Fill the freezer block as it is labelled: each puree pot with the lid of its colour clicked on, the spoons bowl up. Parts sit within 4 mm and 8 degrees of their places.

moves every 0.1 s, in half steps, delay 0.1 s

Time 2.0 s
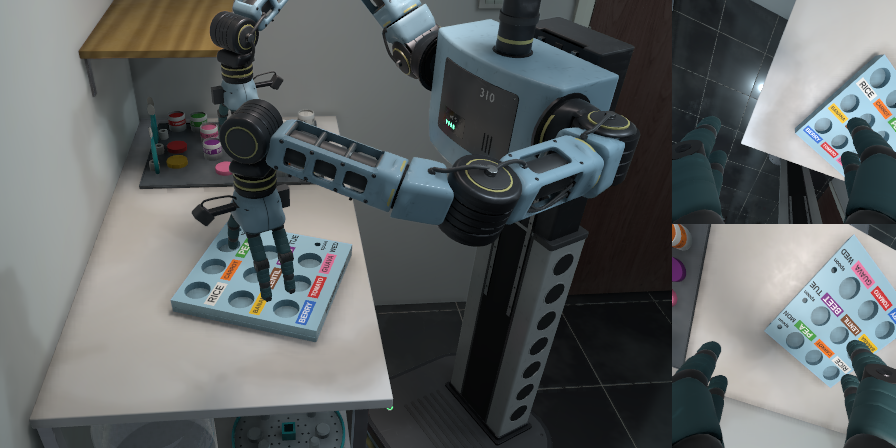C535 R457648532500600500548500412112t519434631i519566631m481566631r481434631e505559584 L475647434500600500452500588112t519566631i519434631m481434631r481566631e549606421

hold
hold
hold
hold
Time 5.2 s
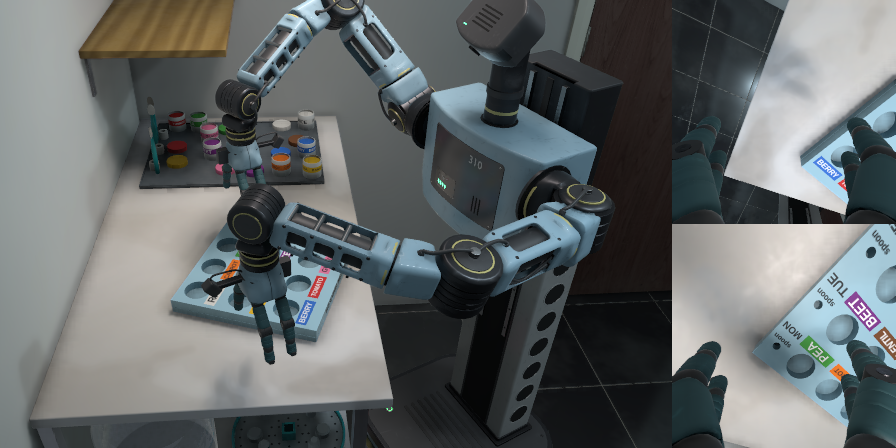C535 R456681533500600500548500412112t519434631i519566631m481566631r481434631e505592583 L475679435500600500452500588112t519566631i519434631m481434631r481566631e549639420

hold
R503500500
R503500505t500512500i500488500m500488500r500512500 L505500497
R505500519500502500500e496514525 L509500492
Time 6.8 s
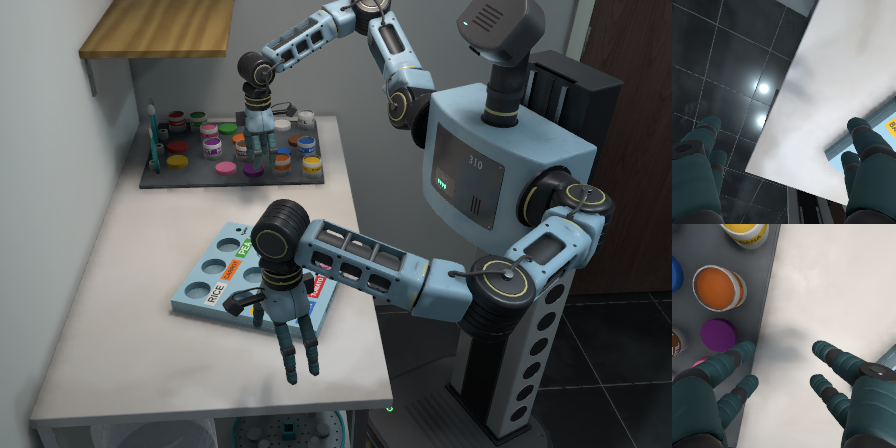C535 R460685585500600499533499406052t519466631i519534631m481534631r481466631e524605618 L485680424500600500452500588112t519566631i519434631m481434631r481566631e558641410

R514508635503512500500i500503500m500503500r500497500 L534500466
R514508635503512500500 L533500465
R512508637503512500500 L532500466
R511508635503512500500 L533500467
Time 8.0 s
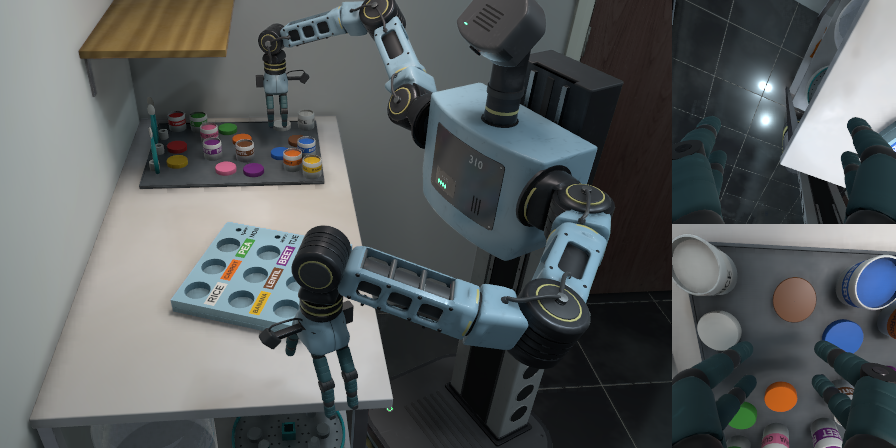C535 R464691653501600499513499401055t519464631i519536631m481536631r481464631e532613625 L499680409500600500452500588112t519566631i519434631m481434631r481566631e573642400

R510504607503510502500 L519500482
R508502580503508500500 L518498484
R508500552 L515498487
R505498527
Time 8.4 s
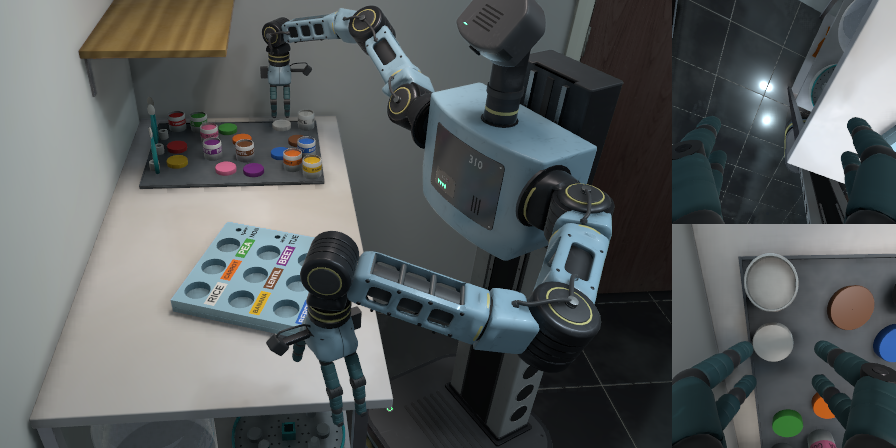C535 R465693670500600499507499400055t519464631i519536631m481536631r481464631e526621626 L502680406500600500452500588112t519566631i519434631m481434631r481566631e576642398

hold
hold
hold
hold
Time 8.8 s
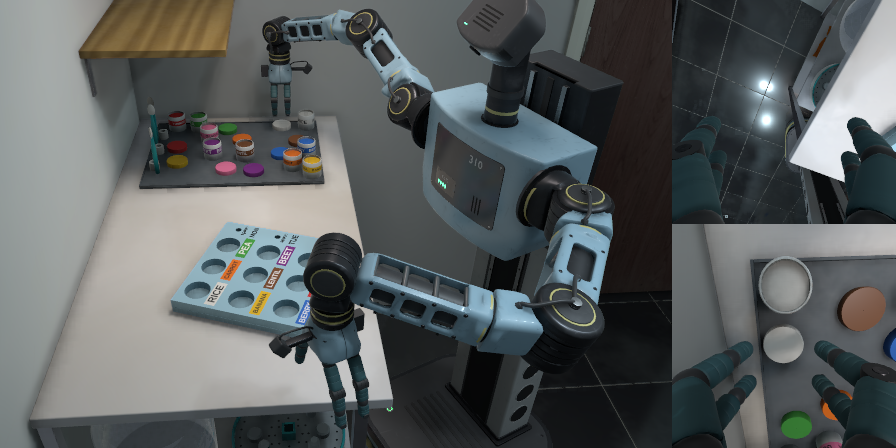C535 R465693673501600500507500400055t519464631i519536631m481536631r481464631e525623626 L503680406500600500452500588112t519566631i519434631m481434631r481566631e577642398

hold
hold
R504496498 L504500498
hold
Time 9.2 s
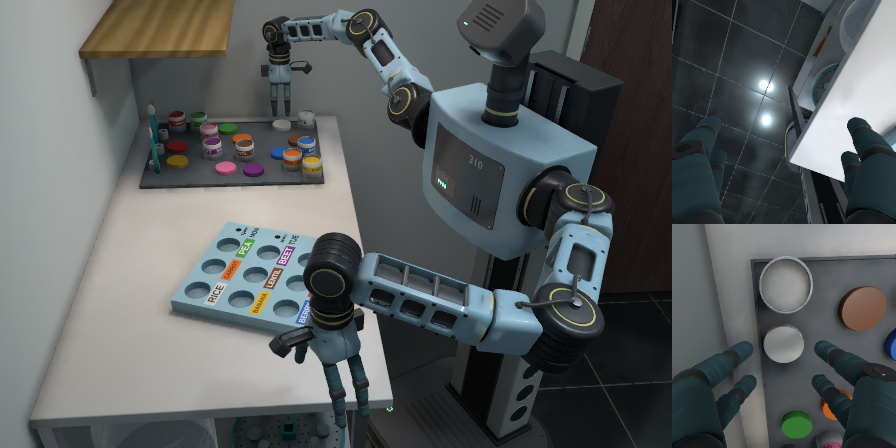C535 R465693673501600500507500400055t519464631i519536631m481536631r481464631e525623626 L503680406500600500452500588112t519566631i519434631m481434631r481566631e577642398

hold
hold
hold
hold
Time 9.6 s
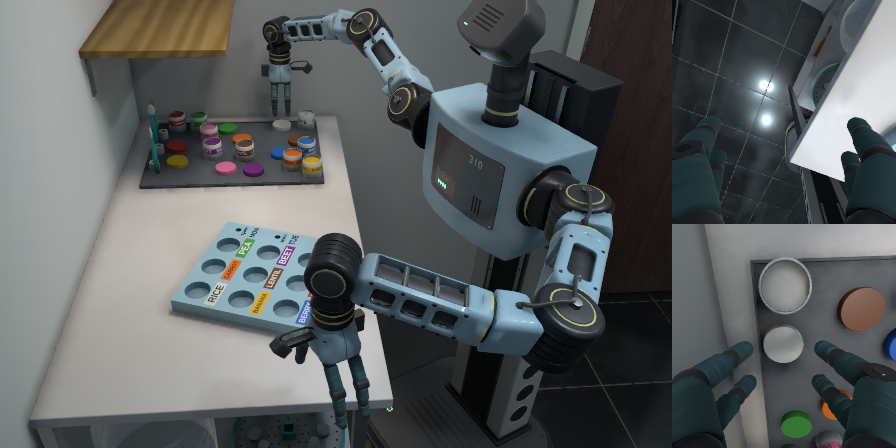C535 R466692672501600500507500400055t519464631i519536631m481536631r481464631e525622626 L503680406500600500452500588112t519566631i519434631m481434631r481566631e577642398

R503498500e509516507
Re517530514
Re520540516
Re517542514
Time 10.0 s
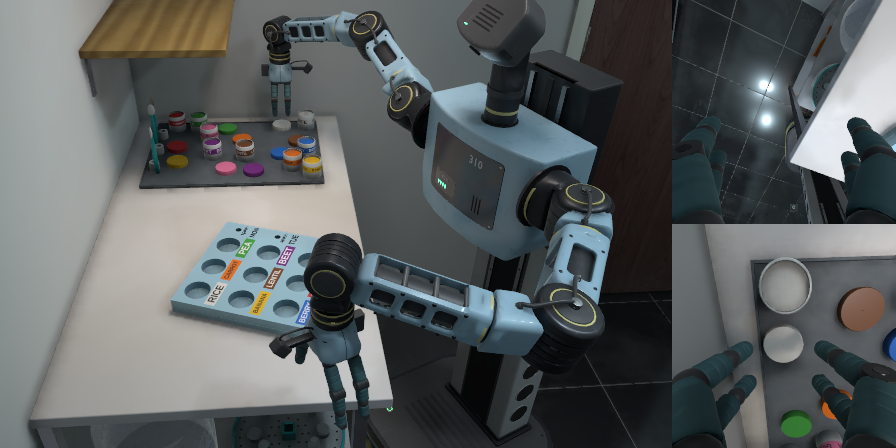C535 R466692673500600500507500400055t519464631i519536631m481536631r481464631e526624628 L503680406500600500452500588112t519566631i519434631m481434631r481566631e577642398

R503498500e511540511
Re511540509
Re507540508
Re505544507
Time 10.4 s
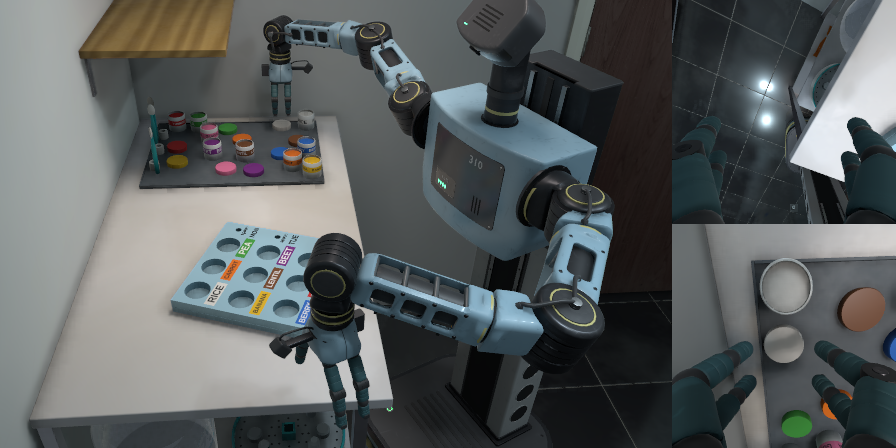C535 R466692673500600500507500400055t519464631i519536631m481536631r481464631e529631630 L503680406500600500452500588112t519566631i519434631m481434631r481566631e577643398

Re502540504
Re500536503
hold
hold
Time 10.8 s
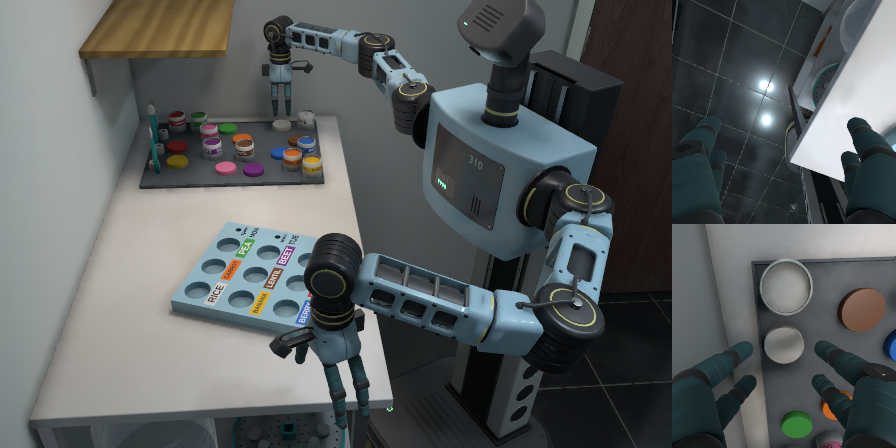C535 R466692673500600500507500400055t519464631i519536631m481536631r481464631e530638631 L503680406500600500452500588112t519566631i519434631m481434631r481566631e577643398

hold
hold
R501508498500502503500
R501520498
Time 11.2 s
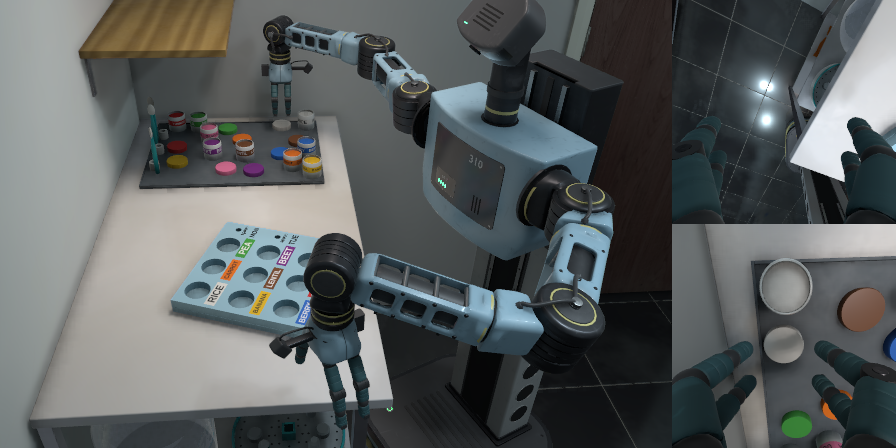C535 R466692673500600500507500400055t519464631i519536631m481536631r481464631e530639631 L503680406500600500452500588112t519566631i519434631m481434631r481566631e577642398

R501540498
R501556498
R501560498
R501554498
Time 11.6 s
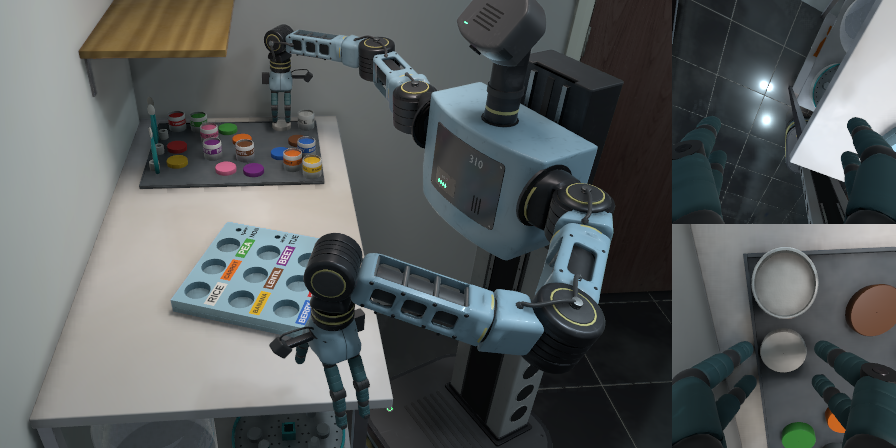C535 R465700672500600500506500400055t519464631i519536631m481536631r481464631e530640631 L503680406500600500452500588112t519566631i519434631m481434631r481566631e577642398

R501538498
R501526498
R503514500
hold
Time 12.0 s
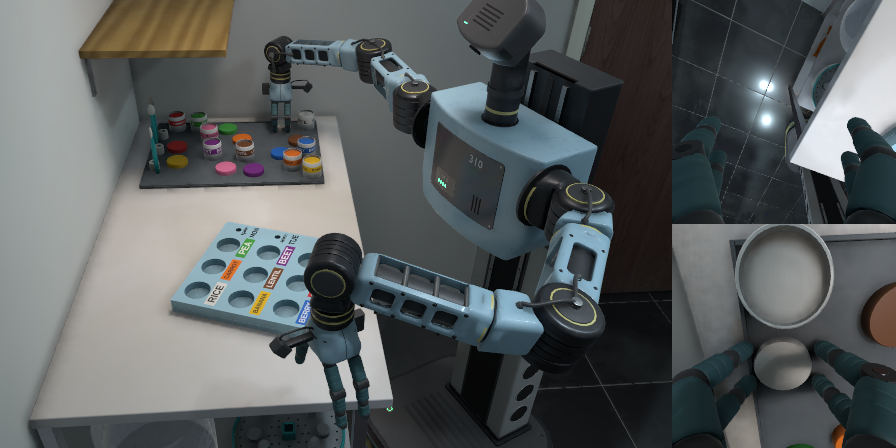C535 R465706672499600500506500400055t519464631i519536631m481536631r481464631e530641631 L503680406500600500452500588112t519566631i519434631m481434631r481566631e577642398

L502498501
hold
Rt500500501i500501500
hold
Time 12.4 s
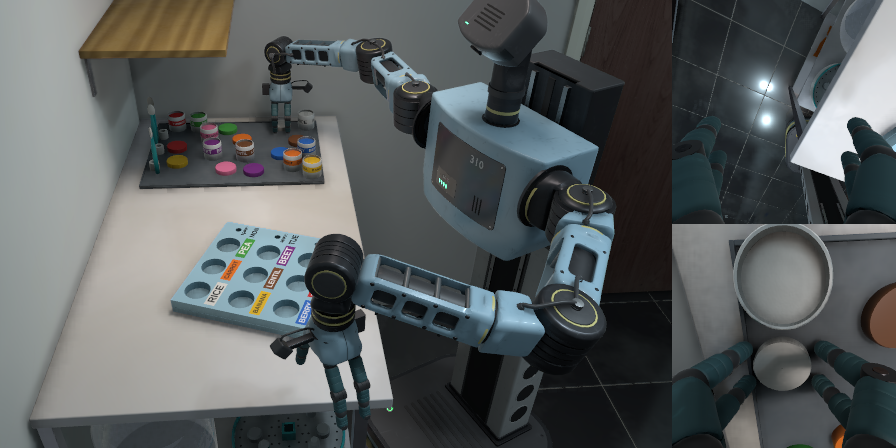C535 R465706672499600501506501400056t519464631i519536631m481536631r481464631e529641631 L503680405500600500452500588112t519566631i519434631m481434631r481566631e577642398

Rt500512500i500488500m500488500r500512500
hold
Rt500512500i500488500m500489500r500512500
Rt500502499i500498499m500499499r500503499
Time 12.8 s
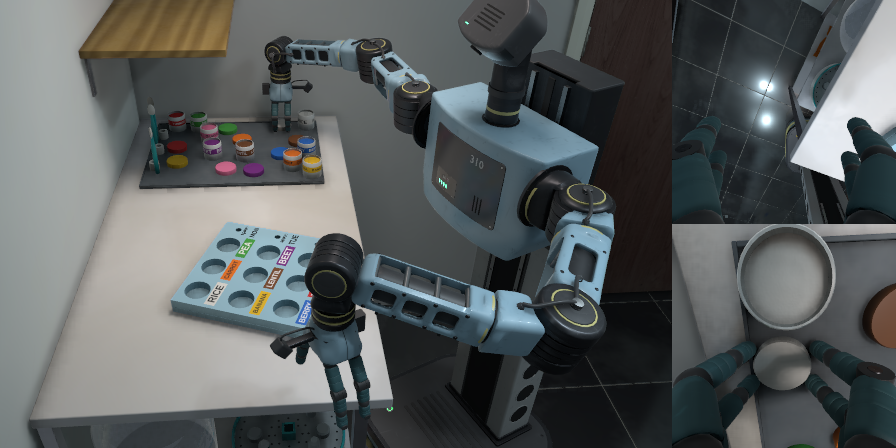C535 R465706673499600501506501400047t518467631i519530631m481527631r481468631e529641631 L503680406500600500452500588112t519566631i519434631m481434631r481566631e577642398

Rt500505498i500494498m500495498r500508498
Rt500509498i500490497m500489496r500514497
Rt500510498m500489497r500515497
Rt500512498i500490498m500489497r500517497
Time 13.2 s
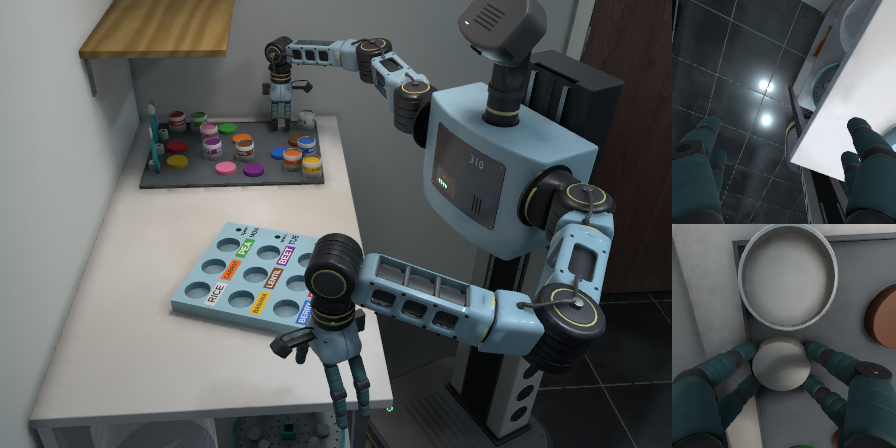C535 R465706673499600501506501400042t518468630i519526630m481525630r481468631e529641631 L503680406500600500452500588112t519566631i519434631m481434631r481566631e577642398

Rr500516497
Rm500489498
hold
hold
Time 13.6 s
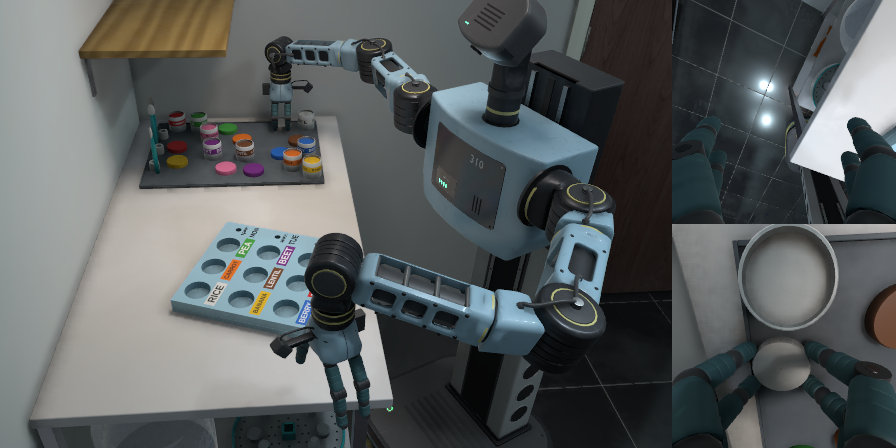C535 R465706673499600502506502400042t518468630i519526630m481525630r481469630e530641631 L503680406500600500452500588112t519566631i519434631m481434631r481566631e577642398

R502494497
R505480497
R512450497
R525422497
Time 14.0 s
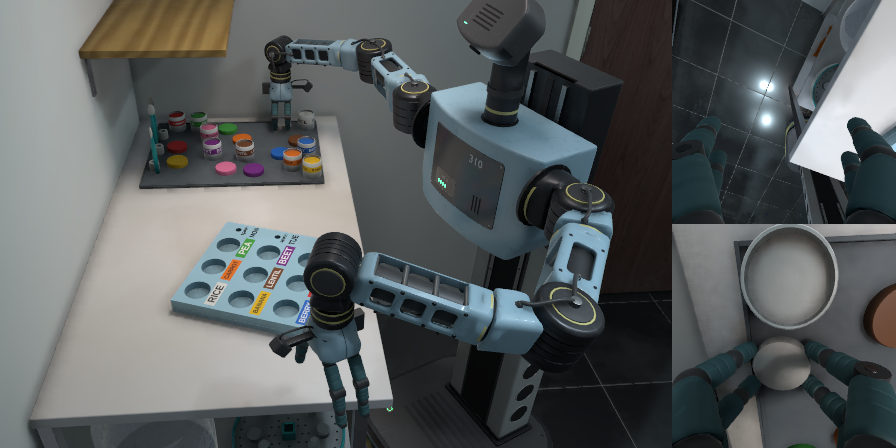C535 R465705673499600500506500400040t518469630i519526630m481525630r481470631e530641631 L503679406500600500452500588112t519566631i519434631m481434631r481566631e577642398

R544412496t500509499i500490498m500488497e544484509
R557420499e554484509
R569442503e568490507
R576464504e568490507
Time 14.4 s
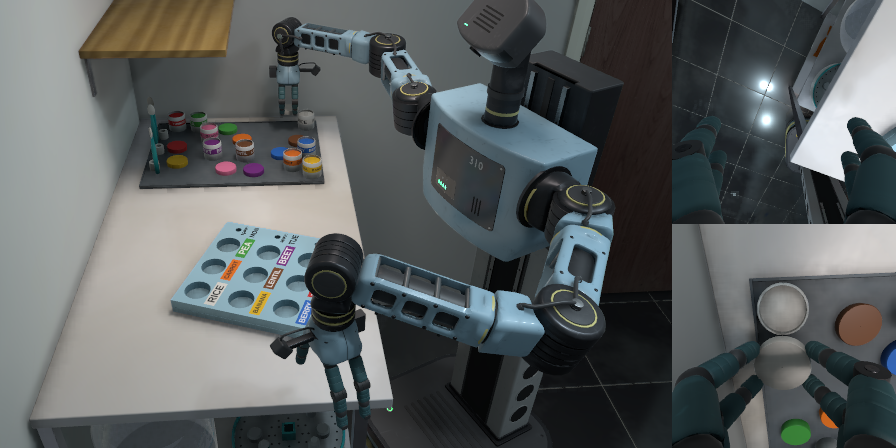C535 R472692672499600500506501400040t519471630i519527630m481526631r481471631e537638632 L503680406500600500452500588112t519566631i519434631m481434631r481566631e577643398

R568482500e563498504
R554492499e544496502
R531496499e522500502
hold
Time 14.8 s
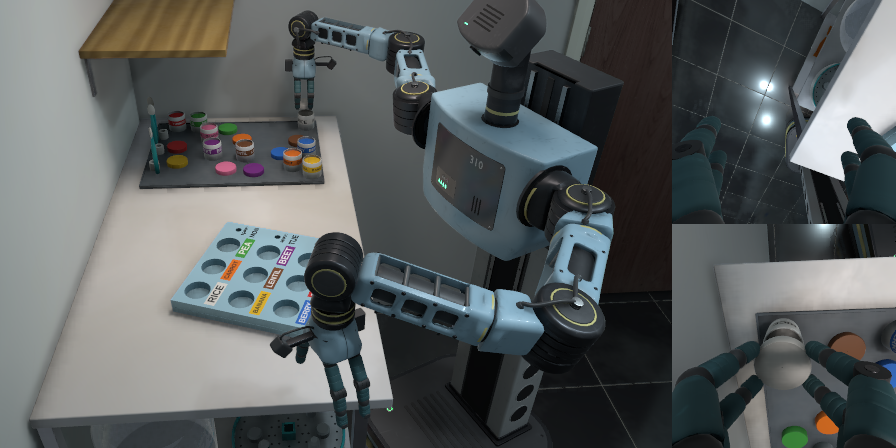C535 R483688673499600500506500400040t519471631i519527630m481526631r481471631e548637633 L503679406500600500452500588112t519566631i519434631m481434631r481566631e577642398

R506500499498500499500
Ri500488497m500487496
hold
hold
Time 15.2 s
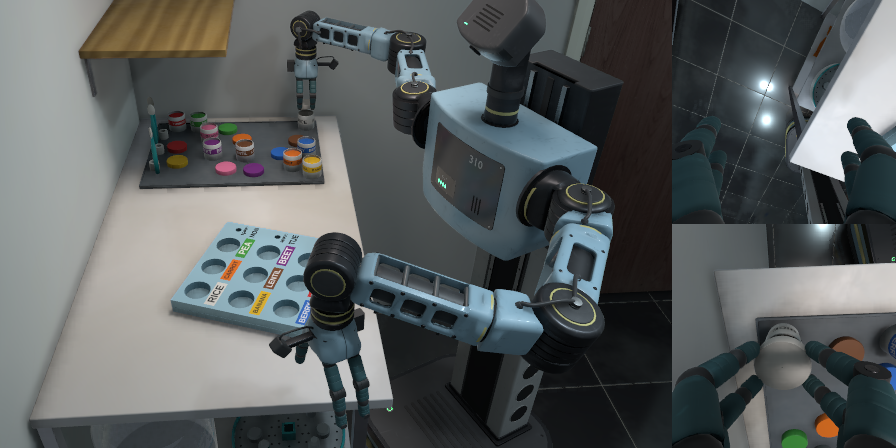C535 R484689673500600500506500400040t519471631i519527630m481526631r481471631e549637633 L503680406500600500452500588112t519566631i519434631m481434631r481566631e577642398

R501510498
R501524498500498500500
R500532500
R501532498
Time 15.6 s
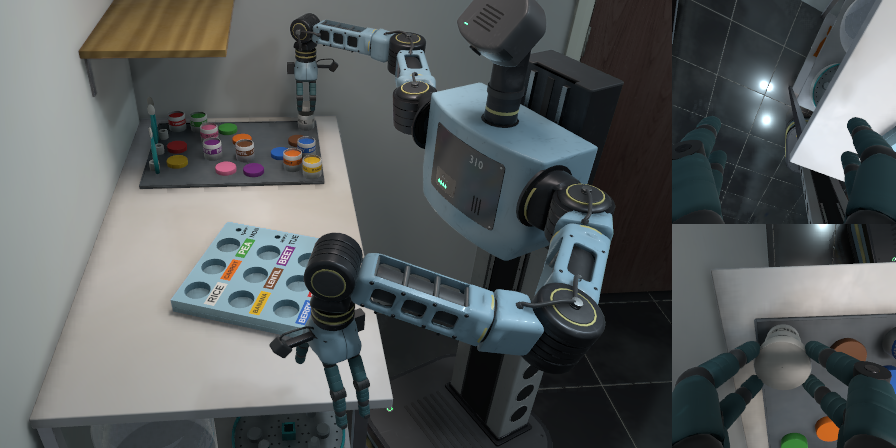C535 R483691673500600500506500400040t519471631i519527630m481526631r481471631e549638633 L503680406500600500452500588112t519566631i519434631m481434631r481566631e577642398

R503528500
R503524500
R503522500
R503522500
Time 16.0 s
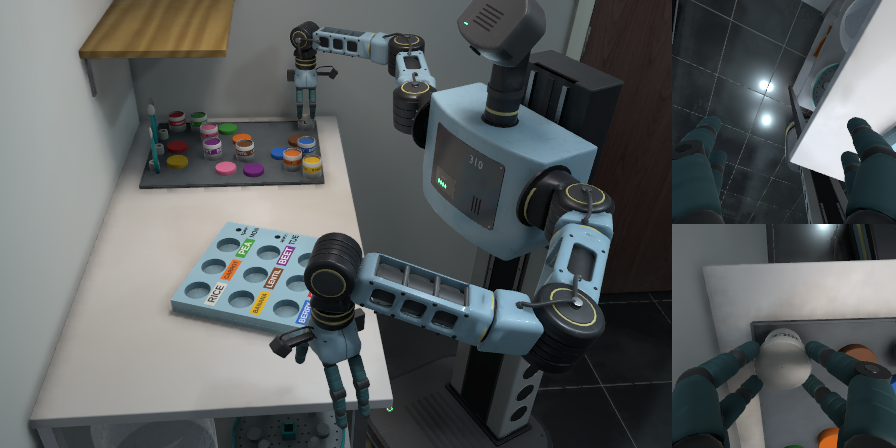C535 R483696673500600500507500400040t519471631i519527630m481526631r481472631e549639633 L503679406500600500452500588112t519566631i519434631m481434631r481566631e577642398

R503524500
R502528501
R502528501
R502524501
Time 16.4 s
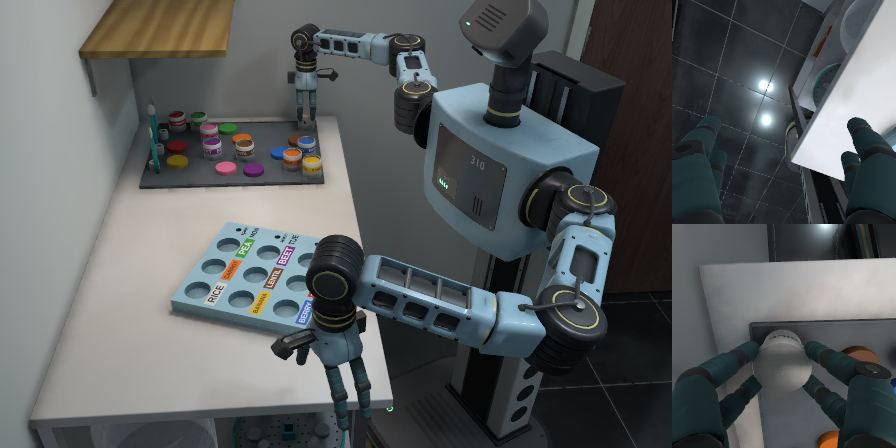C535 R483697673499600501507501400039t519470630i519526630m481525630r481471630e549639633 L503680405500600500452500588112t519566631i519434631m481434631r481566631e577642398

R502512501
R500498503
R500476503498500499500
R502456501e500492500
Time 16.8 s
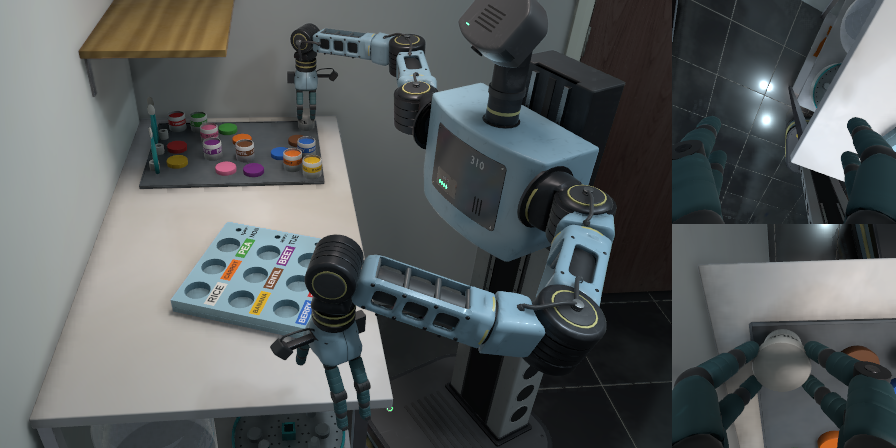C535 R483697673500600501507501400040t519470630i519526630m481525630r481471630e549639633 L503680405500600500452500588112t519566631i519434631m481434631r481566631e577642398

R503446500e500494500
R505450497e497492500
R504466498
hold
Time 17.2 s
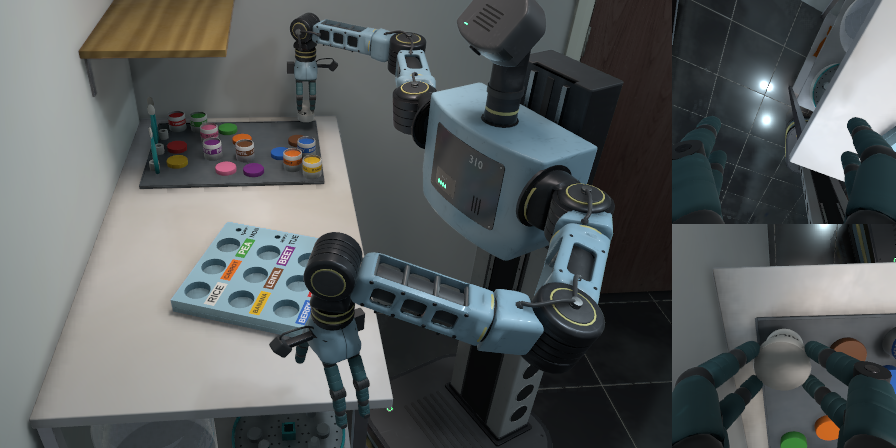C535 R483689673500600500507500400039t519471631i519526630m481525630r481471630e549638633 L503680406500600500452500588112t519566631i519434631m481434631r481566631e577642398

hold
hold
hold
hold
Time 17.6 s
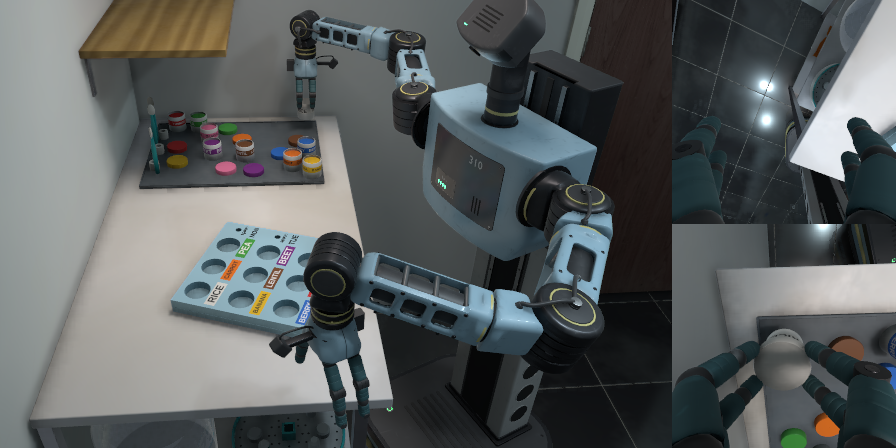C535 R483688673500600500507500400039t519471631i519526630m481525630r481471630e549637633 L503679406500600500452500588112t519566631i519434631m481434631r481566631e577643398

R500494484
R496490466
R486482433
R480476406
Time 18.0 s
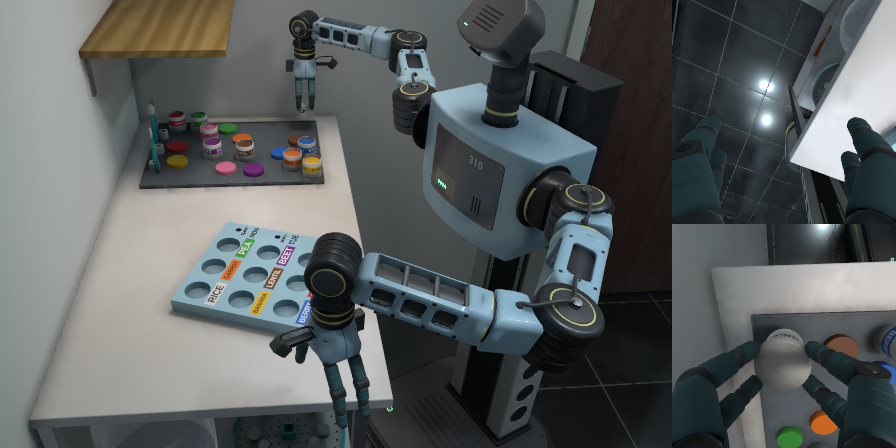C535 R482687670500600500507500400039t519471631i519526630m481525630r481471630e550637633 L503679406500600500452500588112t519566631i519434631m481434631r481566631e577643398

R474474383e510500500
R471474371
R470480367
R471484365
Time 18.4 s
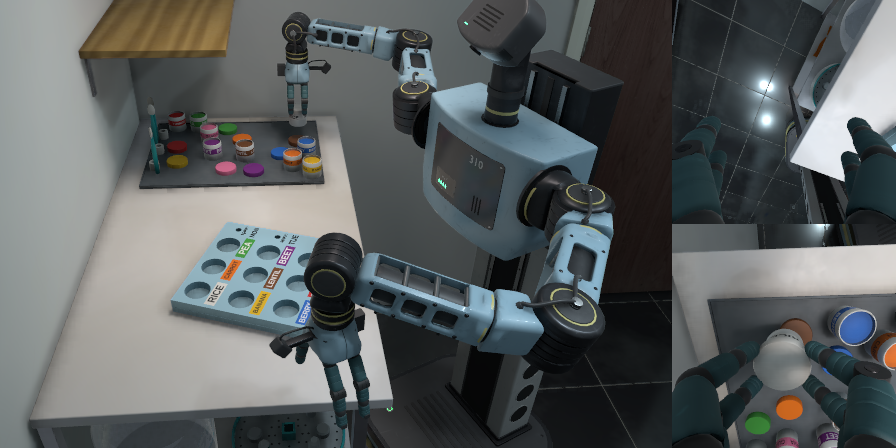C535 R478683650500600501507501400039t519471631i519526630m481525630r481471630e552636633 L503679406500600500452500588112t519566631i519434631m481434631r481566631e577642398

R470490363
R470494363e466504501
R469498361e452504500
R469498361e444510500
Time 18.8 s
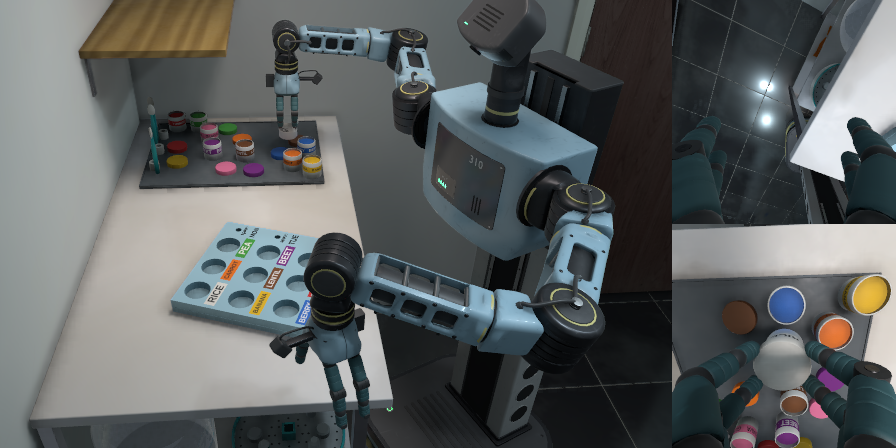C535 R472682627500600501507501400039t519471631i519526630m481525630r481471630e549635633 L503680406500600500452500588112t519566631i519434631m481434631r481566631e577642398

R469498361
R470498363
R470498363
R470498363
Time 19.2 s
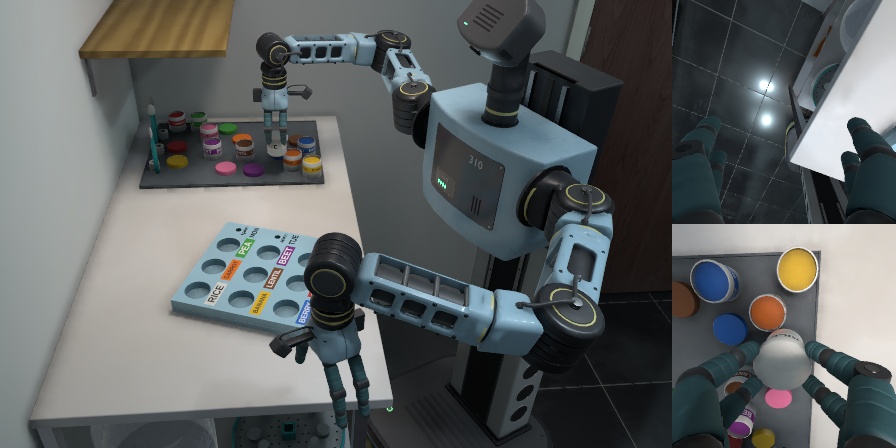C535 R466682604500600501507501400039t519471631i519526630m481525630r481471630e539636633 L503680406500600500452500588112t519566631i519434631m481434631r481566631e577642398

R469498361
R469500361
R468498363
R468498363
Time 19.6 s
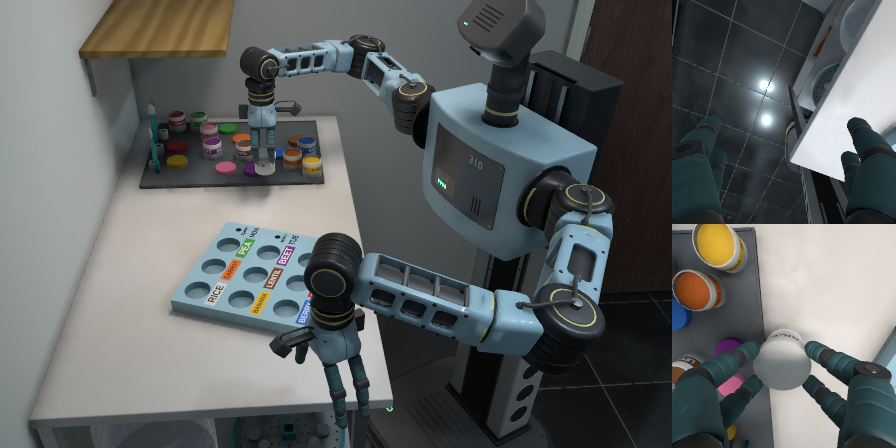C535 R461682580500600501507501400039t519471631i519526630m481525630r481471630e522638628 L503680406500600500452500588112t519566631i519434631m481434631r481566631e577642398

R469498364
R470498363
R470498363
R470498363e407516402
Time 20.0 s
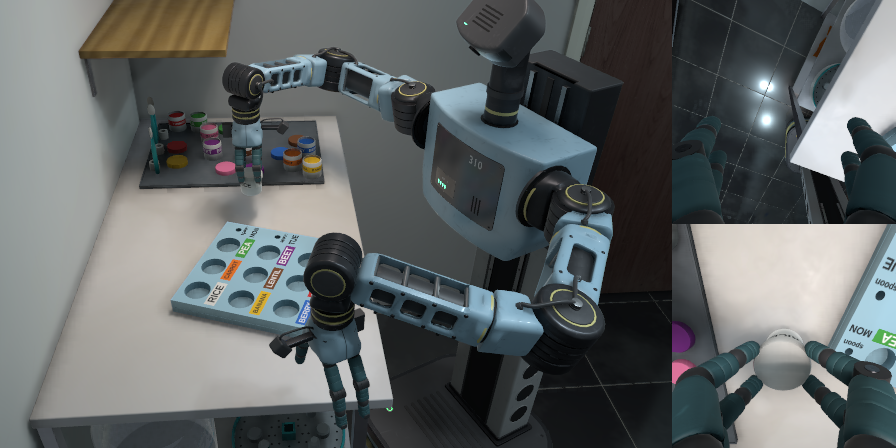C535 R455682557500600501507501400039t519471631i519526630m481525630r481471630e504642617 L503680406500600500452500588112t519566631i519434631m481434631r481566631e577642398

R469498364e416510393
R469498364e425502388
R469498364e436502384
R469500364
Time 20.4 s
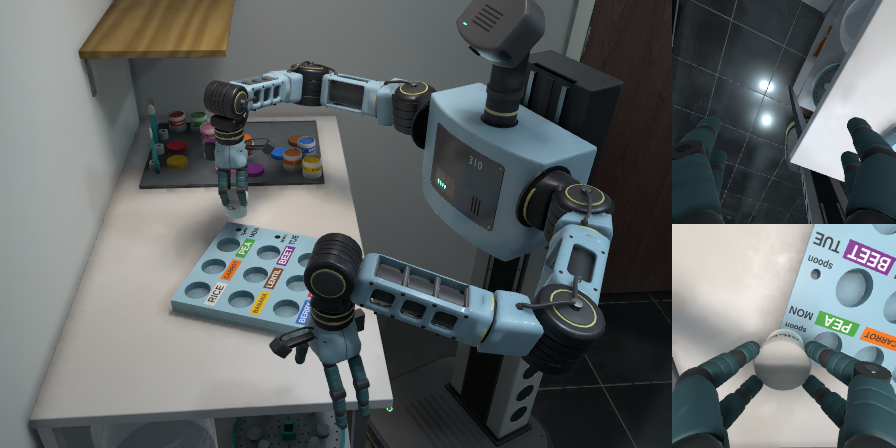C535 R449682534501600501507501400039t519471631i519526630m481525630r481471630e489645600 L503680406500600500452500588112t519566631i519434631m481434631r481566631e577642398

R469502364
R469506364
R468510366
R470516367499500502500
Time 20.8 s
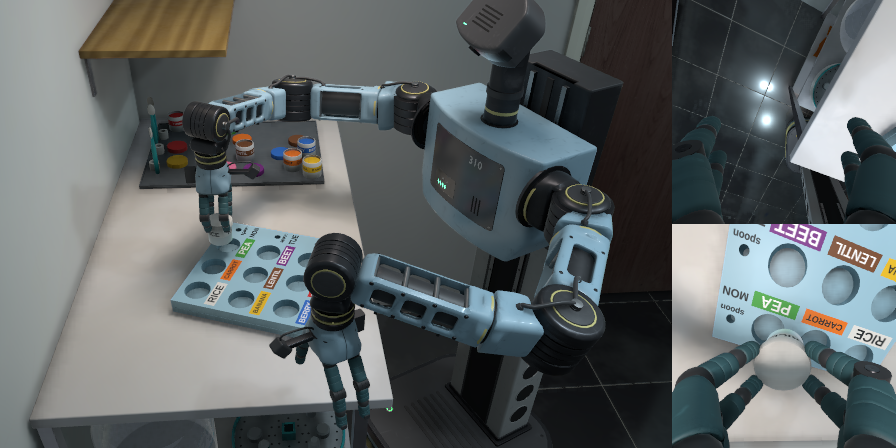C535 R444683510501600501507501400039t519471631i519526630m481525630r481471630e480645578 L503680406500600500452500588112t519566631i519434631m481434631r481566631e577642398

R470520373
R473522382
R479520407
R485514435
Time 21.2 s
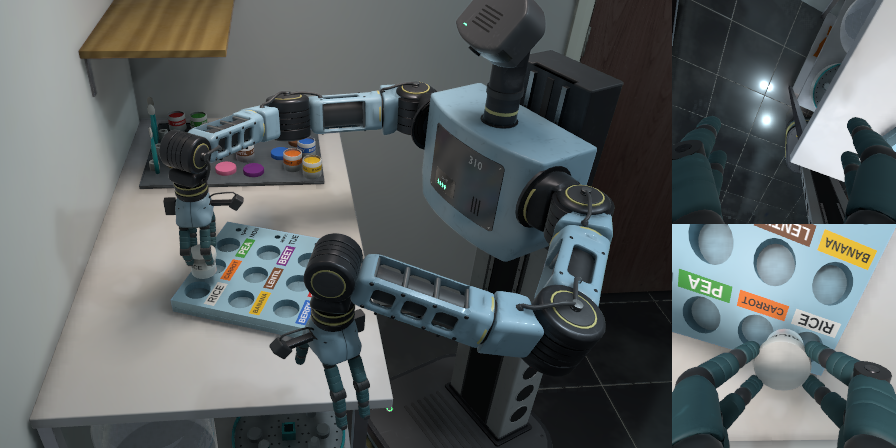C535 R439686488502600501507501400039t519471631i519526630m481525630r481471630e480644554 L503680405500600500452500588112t519566631i519434631m481434631r481566631e577642398

R490506467
R494502488
hold
hold
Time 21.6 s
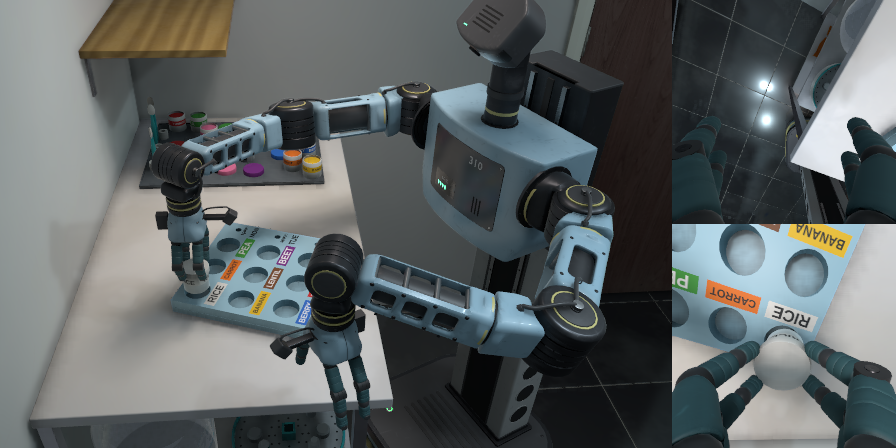C535 R437688482501600501507501400039t519471631i519526630m481525630r481471630e482643543 L503680405500600500452500588112t519566631i519434631m481434631r481566631e577642398

R502498504499500502500
hold
hold
hold
